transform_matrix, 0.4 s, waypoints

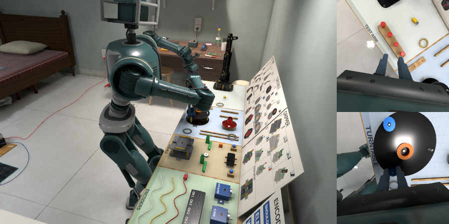R 342 82 845, 0 0 -100, 99 -13 0, 19. L 388 405 934, 39 19 -90, 45 -89 1, 27. Base. Camera 188 -1161 1547, 1 87 -49, 100 0 2
right matrix: 0.133 0.991 0.003 0.342 0.991 -0.133 0.001 0.082 0.001 0.003 -1.000 0.845; gripper: 0.019
left matrix: 0.803 0.454 0.385 0.388 0.413 -0.891 0.190 0.405 0.429 0.006 -0.903 0.934; gripper: 0.027
base: 0.000 0.000 0.000

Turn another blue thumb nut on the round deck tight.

right matrix: 0.842 0.539 0.005 0.342 0.539 -0.842 -0.001 0.080 0.004 0.003 -1.000 0.845; gripper: 0.010
left matrix: 0.803 0.454 0.385 0.388 0.412 -0.891 0.190 0.404 0.430 0.006 -0.903 0.935
